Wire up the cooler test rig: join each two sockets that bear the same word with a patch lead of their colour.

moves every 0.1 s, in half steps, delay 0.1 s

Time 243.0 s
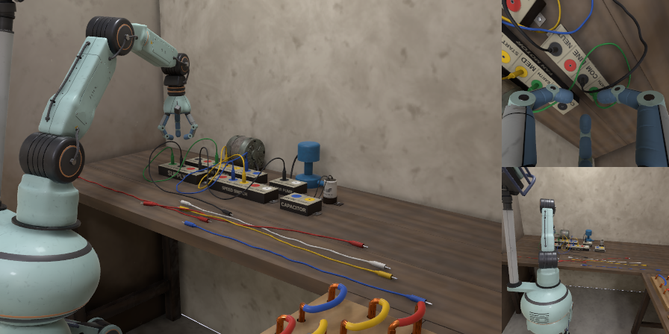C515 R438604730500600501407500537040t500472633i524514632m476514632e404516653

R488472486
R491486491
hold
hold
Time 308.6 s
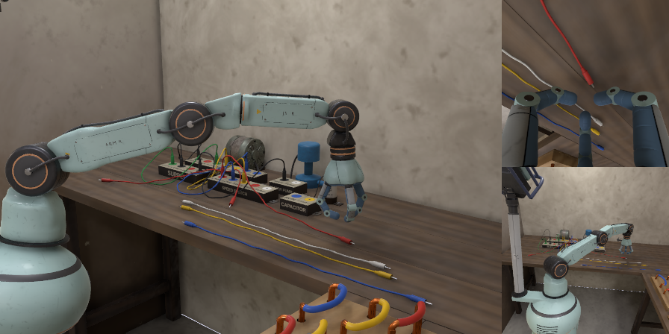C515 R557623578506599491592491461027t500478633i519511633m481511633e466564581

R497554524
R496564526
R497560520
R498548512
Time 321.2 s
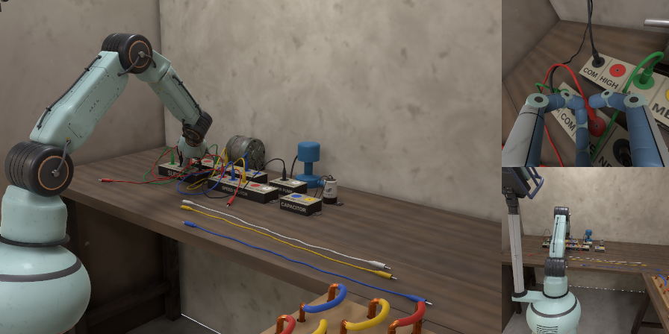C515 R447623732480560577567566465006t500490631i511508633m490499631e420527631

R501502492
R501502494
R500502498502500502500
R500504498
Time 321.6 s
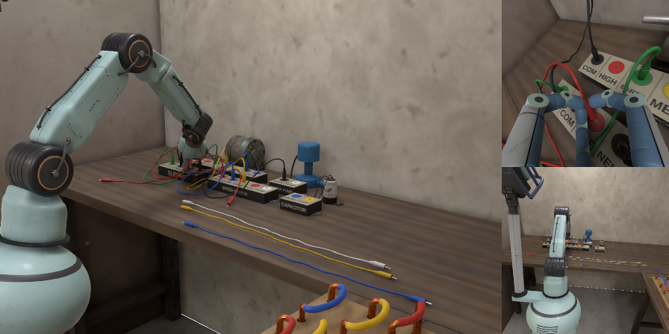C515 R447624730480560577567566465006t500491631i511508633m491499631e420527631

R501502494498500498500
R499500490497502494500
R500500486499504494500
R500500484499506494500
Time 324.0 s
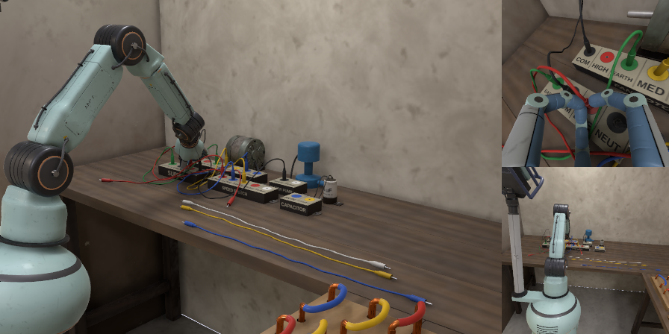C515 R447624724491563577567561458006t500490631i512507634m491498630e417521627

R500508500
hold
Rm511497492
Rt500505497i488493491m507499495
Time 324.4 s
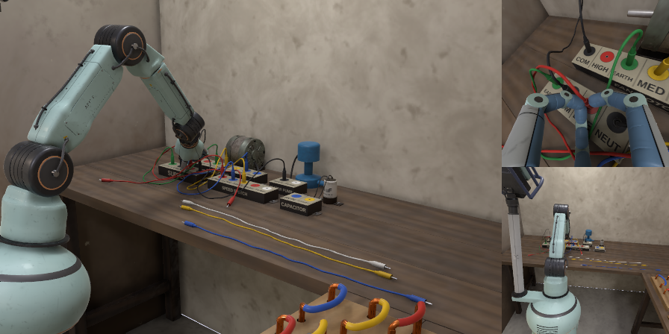C515 R448624724491564577567561458006t500490631i512507634m491497630e417522627

R498502500498500502500t500499500i495497496m500504499
R498500502484504502500t500494502i501501499m494507502
R497498504469508502500t500494501i502501499m493507502
R499494504462512501500t500494501i502502499m495509502
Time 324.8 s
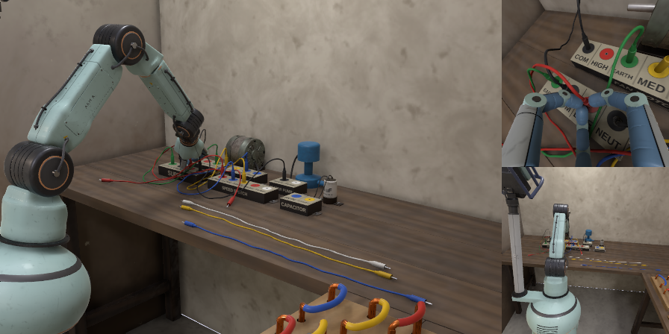C515 R447624724492570571566557452011t500486632i513507633m488502631e416521627

R502492502461512503500t500498500m499506501
R504492503459514502500
R504494503453516502500
R504492503449516501500
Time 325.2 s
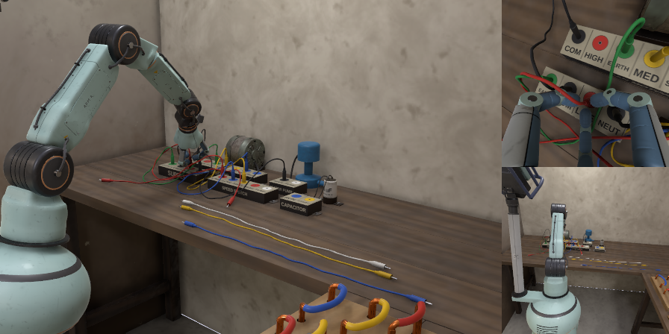C515 R447623724496587549560542432017t500483632i514509632m486509633e413521629

R508492501448518499500
R508496501448518499500
R504498501454516500500
R500500500462512501500
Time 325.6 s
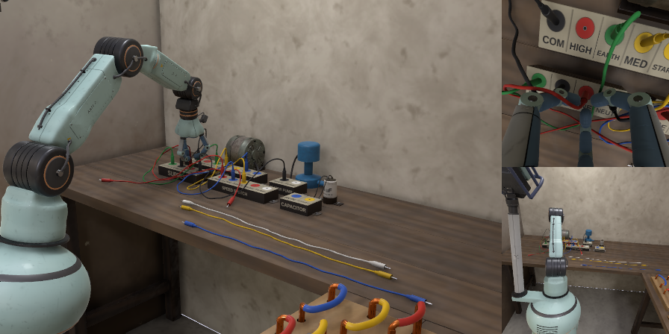C515 R449622724500599514550512414017t500483632i514509632m486509633e413530639

R500500498478508501500
hold
R498500500500500500500
hold
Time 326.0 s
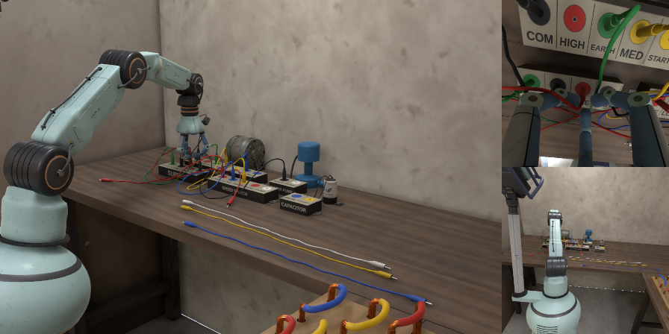C515 R449622723500600500546500411017t500483632i514509632m486509633e413539646

hold
Rt500501501
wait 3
R500502502t500499499
hold
hold
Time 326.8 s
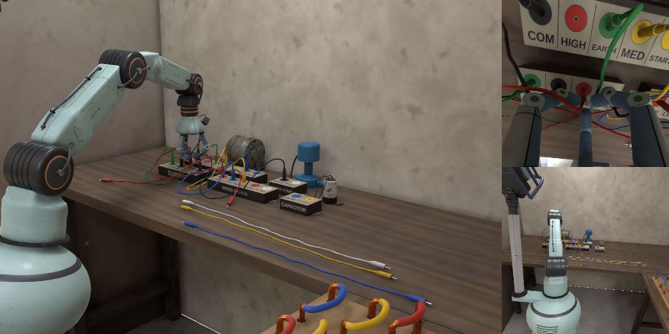C515 R448622723500600500546500411017t500484633i514509632m486509633e413539646

hold
R499502504t500505500i496497500m504497500
R499502510
Rm504497500
Rt500501499i497499498m503498498
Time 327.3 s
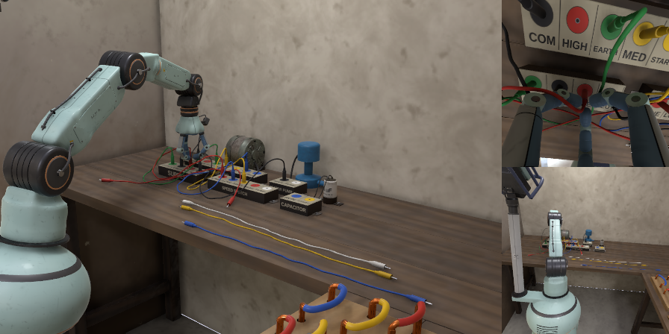C515 R448622724500600500546500411011t500487632i512507632m488507633e413540647

R500500500t500507496i490495493m510494492
Rt500512492i484491487m517490486
R500506500t500512491i484491486m517490484
R500510500t500509494i488493491m514492489
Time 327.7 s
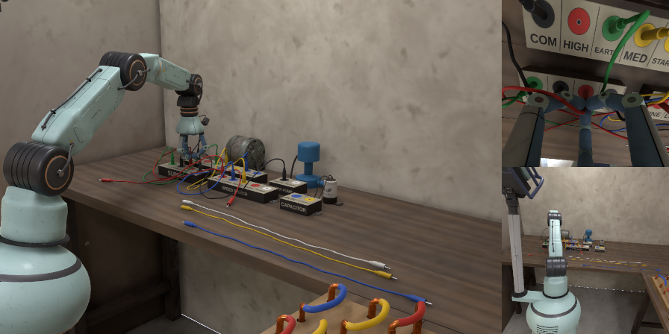C515 R448622725500600500546500411003t500491631i508505630m491505631e413540647

R500516502t500507496i490494493m512493491
R500522502
R500524502t500506496m511493492
R500528502i491494494
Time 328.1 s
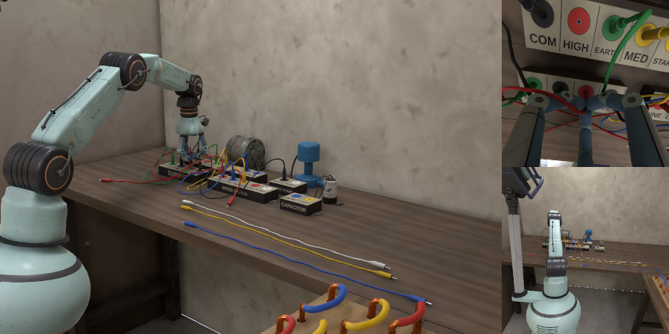C515 R448623724500600501546501411003t500491630i508505630m491505631e413540647

R500530502
R500532502t500508496i489493492m514492490
R500532502t500509495i487492491m516491489
Rt500510494i485491489m517490487
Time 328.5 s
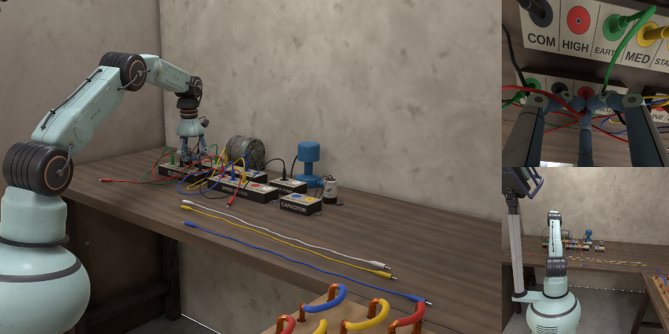C515 R448624724500600501546501411004t500491630i508505630m490506631e413540647

Rt500511493i484490488m518489486
hold
R500528502t500512493m519489486
R500518502
R500508502
R500502502
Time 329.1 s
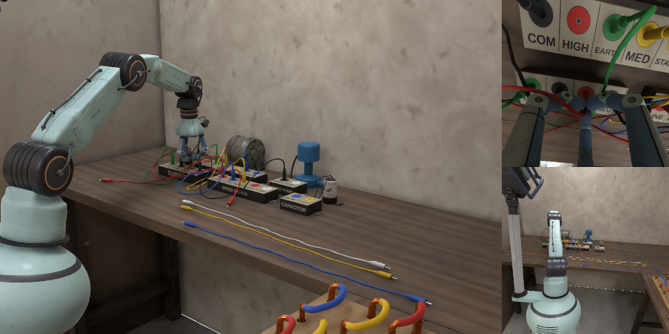C515 R448624724500600501546501411004t500491630i508505630m490506631e413540647

R500498502t500510493i485491488m517490486
R500498502t500509494i487492490m515491488
Rt500507495i490494492m512493491
Rt500505497i493495495m510494494
Rt500503498i495496496m508495495
Rt500502498i496497497m506496496
Rt500497499i500500498m501499497
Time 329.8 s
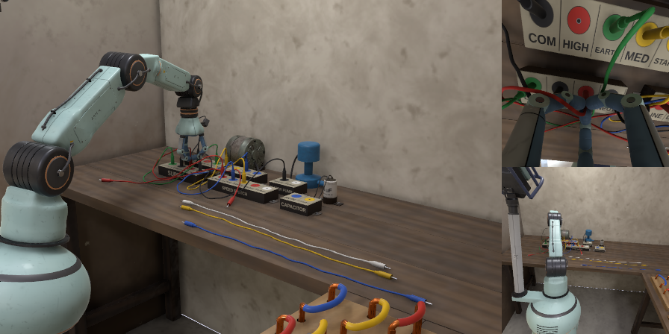C515 R448623724500600500546500411003t500491632i508505632m491505633e413540647

Rt500488501i509505500m492504499
Rt500482503i515509501m486508500
Rt500484501i514508502m486508501
Rt500488500i509505501
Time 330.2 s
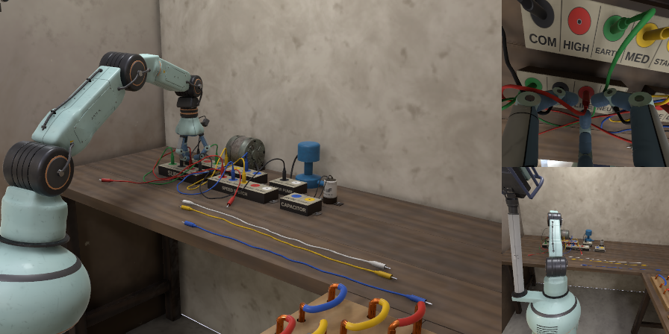C515 R448624725500600500547500411027t500477633i518511632m482510632e413540647

Rt500493499
hold
hold
hold
Rt500501500
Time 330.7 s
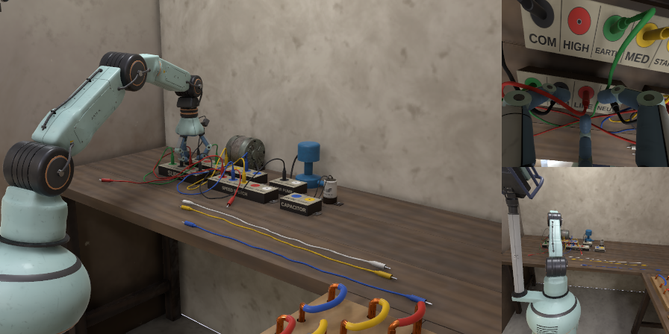C515 R448624725500600500546500411042t500469632i524514632m475514633e413540647

Rt500502500
Rt500502500
Rt500502500
Rt500502500
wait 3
R500498500
R500492500
R500484500
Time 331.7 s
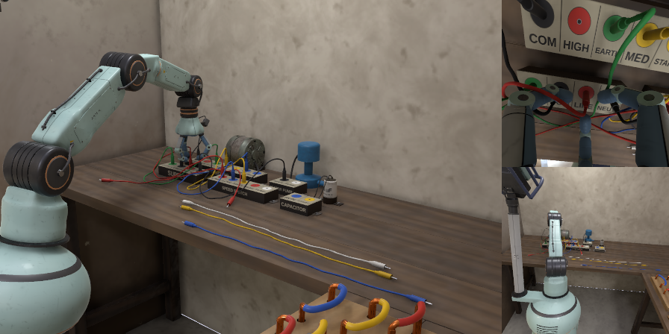C515 R448623725500600500546500411040t500472632i524514632m475514633e413540647

R500470500
R500458498
R499448496t500500501
R495440495
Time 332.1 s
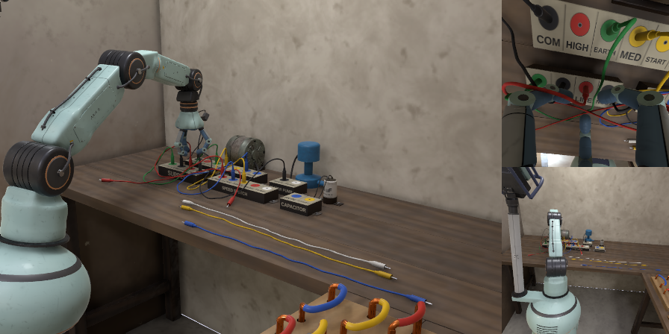C515 R448617725500600500547500411040t500472632i524514632m475514633e413538646

R491438491
R488444486
R486450484
R486458484
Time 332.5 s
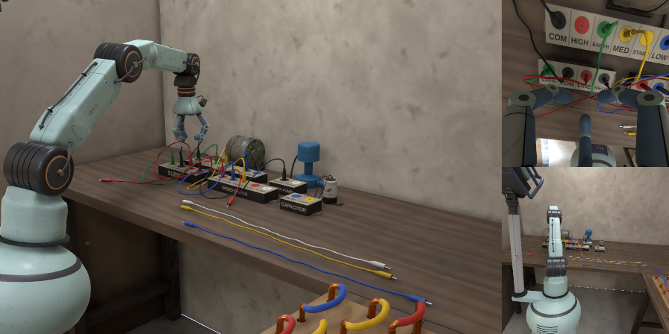C515 R446604723500600501546501411040t500472633i524514632m475514633e411533643

R487472488
R493486493
R496496497
hold
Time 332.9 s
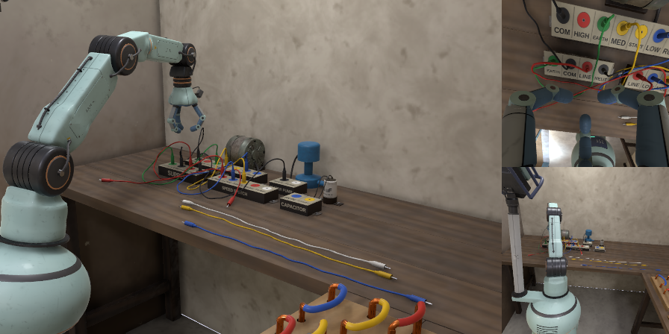C515 R444598720500600500547500411040t500472633i524514632m475514633e409529640

hold
hold
R513500476t500505500i496498500m505498500
R527500449502500502500
R540500427504504503500t500505500i496498500m504497500
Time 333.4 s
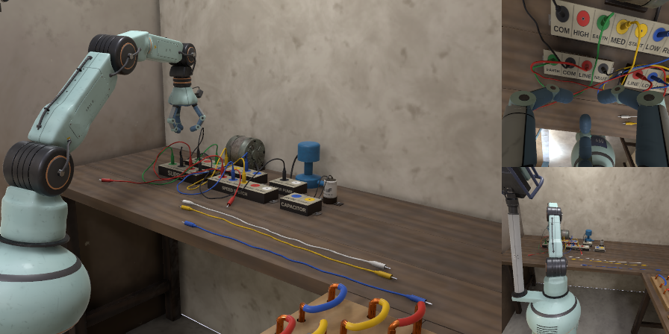C515 R445598718500600500547500411038t500473633i523514632m476514633e409527639

R546502417506506503500t500501499i498499499m502498499
R548502412507508505500t500503498i494496497m506496497
R551500408507510505500t500500499i498499499m503499499
R551500410508512503500t500503498i494496497m506497497
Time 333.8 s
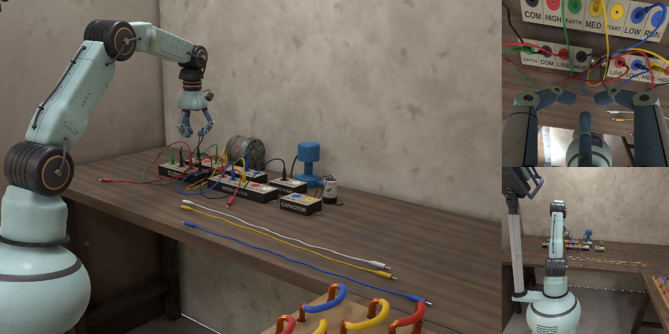C515 R454598701497600505543506410027t500478632i519511631m481510632e411517626

R551502408510514501500t500500501i502501502m498501502
R549502408508516499500
R549502408508516497500m496502502
R549510410507518495500
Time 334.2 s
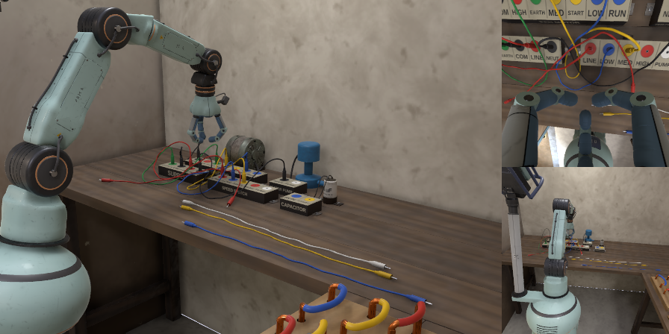C515 R466598681496599512533513406024t500479632i517510632m483510632e411510613

R548522412507520495500
R541544425505518495500
R533564440503518494500
R524576457501516494500
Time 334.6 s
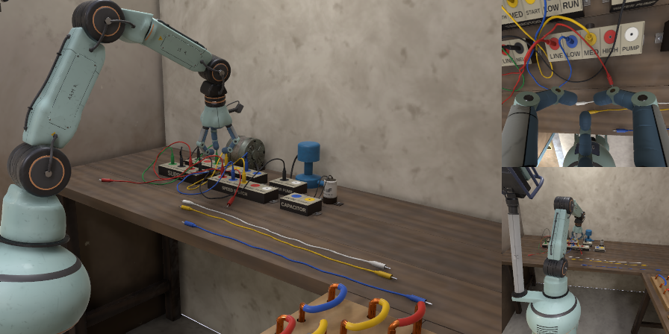C515 R476604662502598518520517404027t500478632i519511633m481511633e410506605

R514574474499512494500
R508566485499508496500
R505546491
R503526494
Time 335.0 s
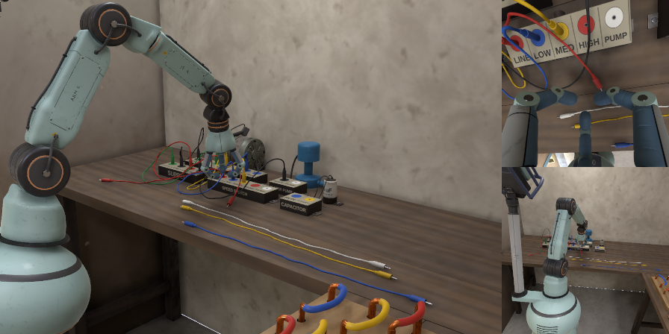C515 R480619656507598518511517402027t500478632i519511633m481511633e414509606

R502508498500500498500
R500500500
hold
hold
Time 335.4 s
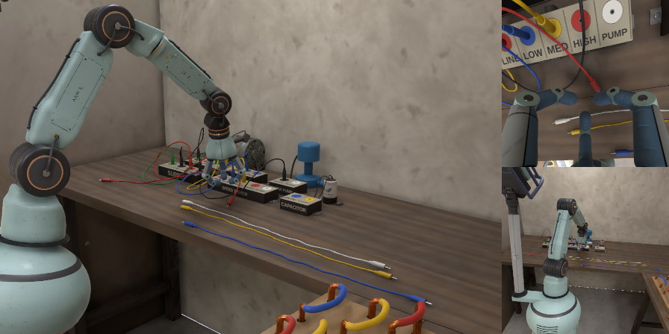C515 R481622655508598518511517402027t500478632i519511633m481511633e415510607

R511522506
R523544509
R525554509500498500500
R519554507
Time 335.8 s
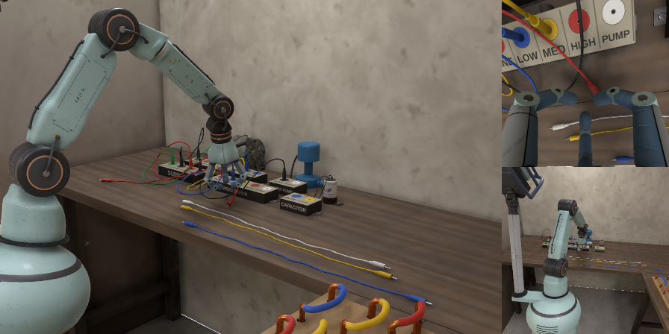C515 R483627656508598518511517402027t500478632i519511633m481511633e419512609

R510540503
R502528502
R498516500
R500506500
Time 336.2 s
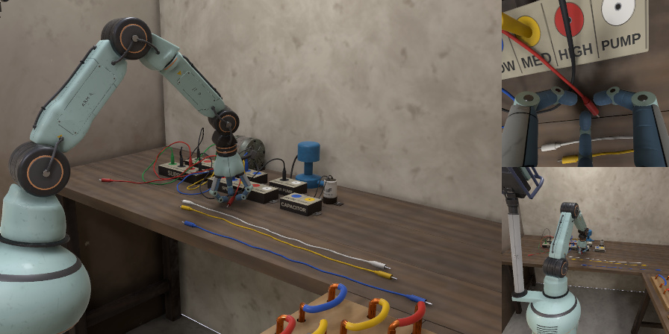C515 R485636657507598518512517402027t500478632i519511633m481511633e425517612

hold
hold
hold
R500496500
R500492500498498502500
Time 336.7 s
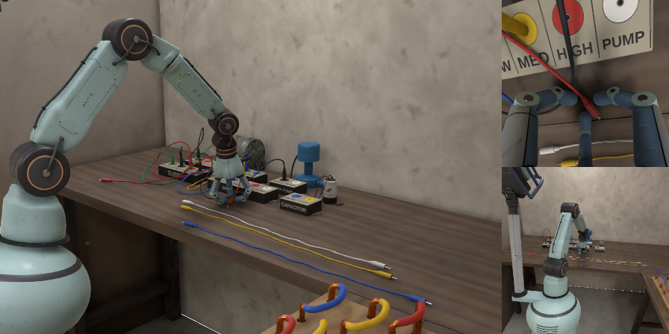C515 R485637657508598518512517402027t500478632i519511633m481511633e425517612

R501494504489492505500
R503500506481488507500
R503506505485492506500
R500510502
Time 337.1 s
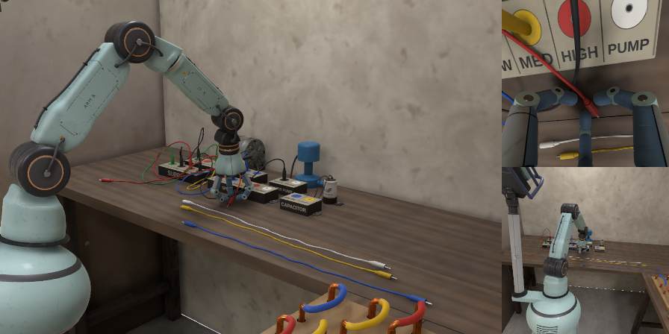C515 R486636658503600509518509402027t500478632i519511633m481511633e426519614

R500506500
hold
R500502500
hold
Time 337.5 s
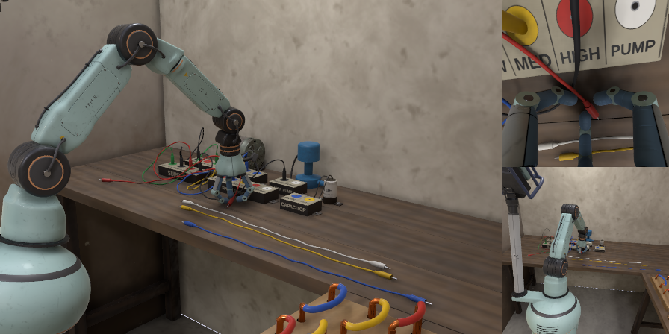C515 R486637658503600508518508402027t500478632i519511633m481511633e427520615

hold
hold
Rt500506500i496498500m504498500
hold
Rt500505500i496497500m504498500
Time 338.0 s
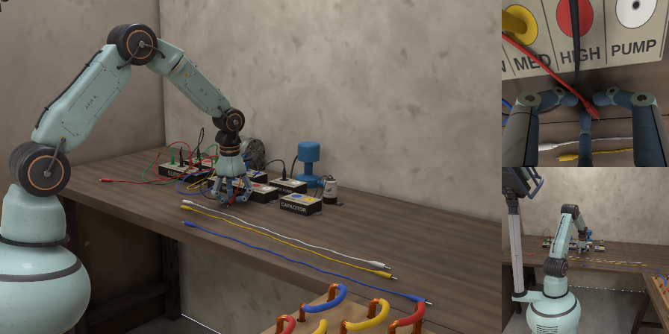C515 R486638658503600509518508402023t500482632i517510633m482510633e427520615

Rt500504500i496497500m504497500
Rt500503500i496497500m504497500
Rt500503500i499500500m501500500
Rt500504500
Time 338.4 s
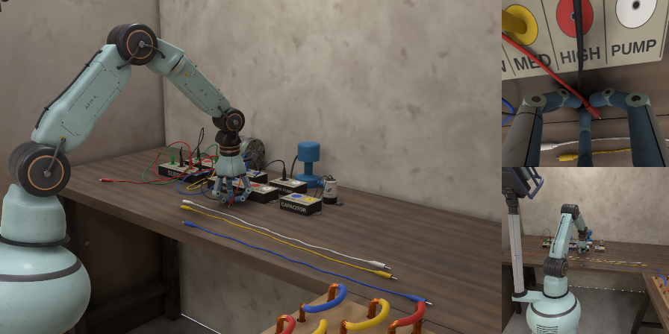C515 R486638658503600509518508402014t500486633i514507633m486507633e427520615

Rt500500499i498499499m502499499
Rt500503498i492496496m507496496
Rt500506495i488493492m512493492
Rt500509494i486492490m514493490
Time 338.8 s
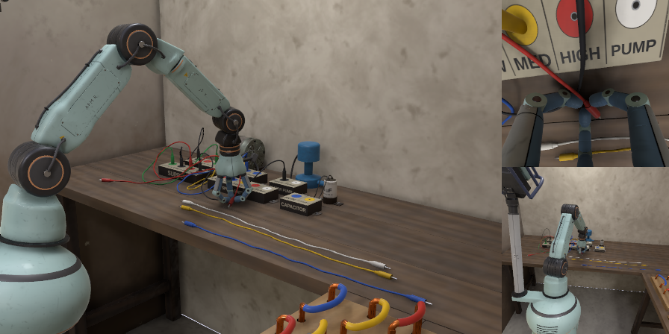C515 R486638658503600509518508402011t500488632i513507633m487506632e427520615

hold
Ri487493491m511498494
Ri487492491
hold
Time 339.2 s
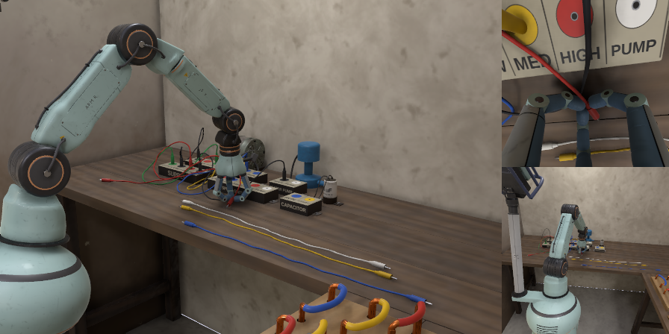C515 R486638658503600508518508402004t500492630i511507632m491501629e427520615

Rt500506497m510499495
hold
Ri486492491
R500498500
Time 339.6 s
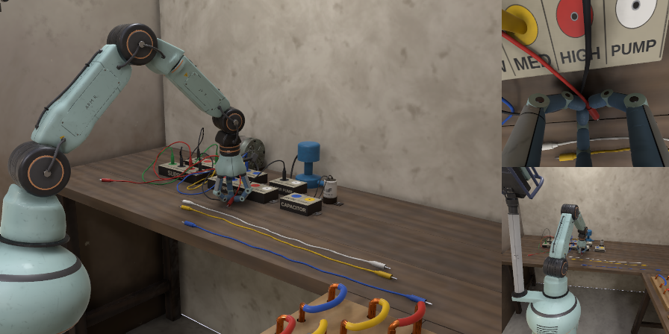C515 R486638658503600508518508402004t500492630i511507632m491501629e427520615

R500492500
R500488500
R500482500t500506496i486491490m511498494
R500478500
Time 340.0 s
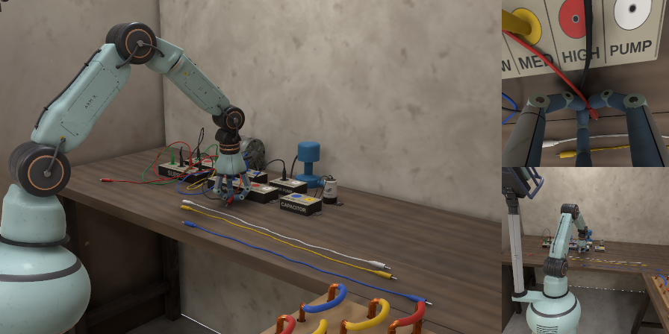C515 R486636658503600508518508402004t500492631i511507633m491501629e426520615

R500478498
R500480498
R500484500
R500488502
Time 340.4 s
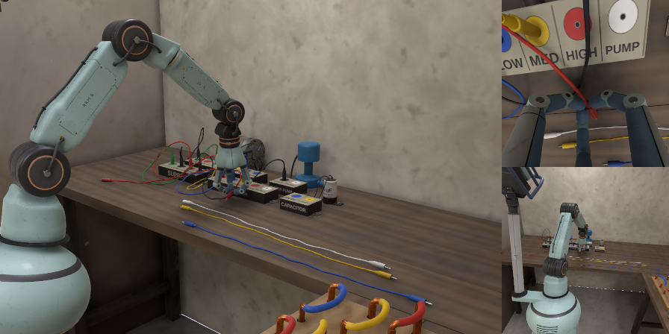C515 R486631657503600509518508402004t500492631i511507633m491500630e425518614

hold
hold
hold
R502478500
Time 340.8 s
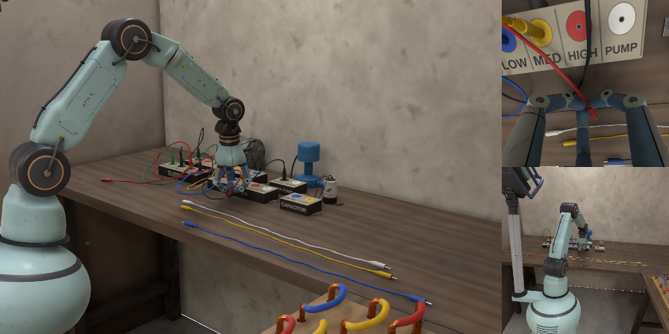C515 R486630658503600509518508402004t500492631i511507633m491500630e424517613

R504452503
R503430505509496505500
R505416505521490509500
R511406510535486511500
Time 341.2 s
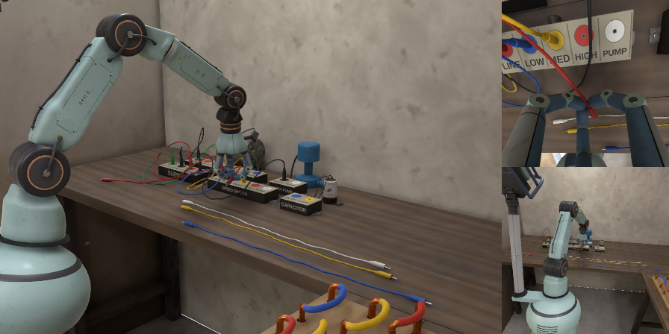C515 R486618659500599513520513403004t500492631i511507633m491500630e422515611

R516406516547484509500
R530416534557484500500
R543438552558488490500
R553472568555496479500
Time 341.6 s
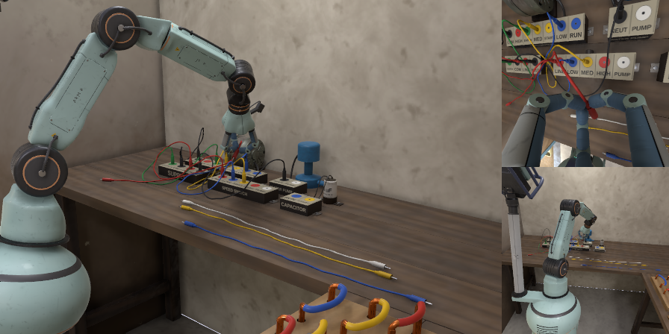C515 R491599665495588547530546417004t500492631i511507633m491500630e420511604

R556508574550504473500
R550544565543510468500
R538574550533514468500
R521586525519512476500
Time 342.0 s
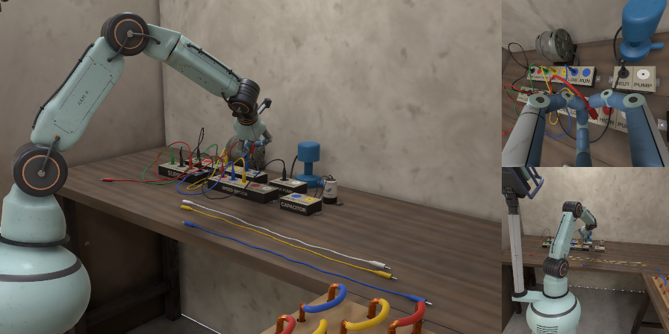C515 R502602680512567574540565435004t500492631i511507633m491500630e425514605

R509582509508508487500
R502568502
R500546500
R498526500
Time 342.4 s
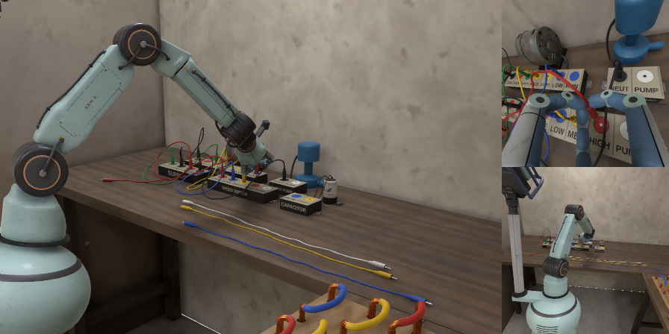C515 R505618682521561576542565437004t500492631i511507633m491500630e431520609

hold
hold
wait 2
R500506498498500500500
R501514496496498499500
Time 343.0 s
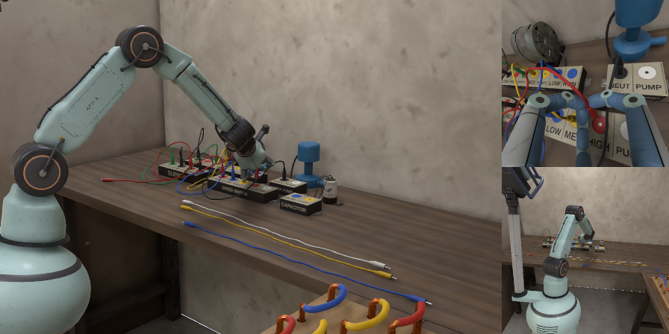C515 R504620682521561576542565436004t500492631i511507633m491500630e432522610

R502514500496498499500
R503510505
R503508508
R503508508
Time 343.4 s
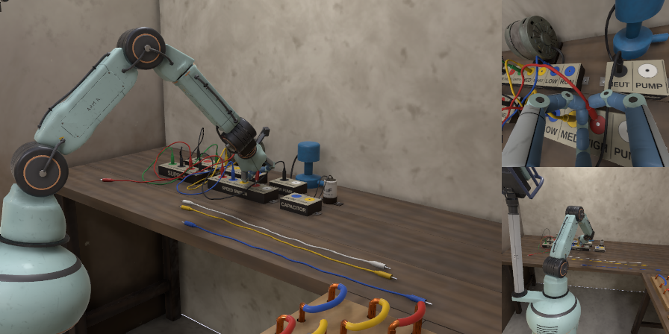C515 R505622682521563575543563435004t500492631i511507633m491500630e433523610

R503506506
R502504502
Rt500507495
Ri486491489
